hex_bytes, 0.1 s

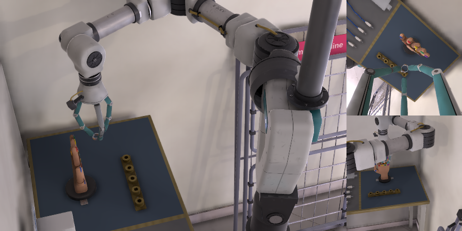R -220 1135 1152, 1 100 0, -41 1 91, 27, tips 0 -16 200, 16 9 201, -22 13 200. Base. Camera 1357, 0 68 73, 100 0 0

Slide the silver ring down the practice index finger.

8D87DC7B27FE7FE73CEE7800800800800800800800800800800800800
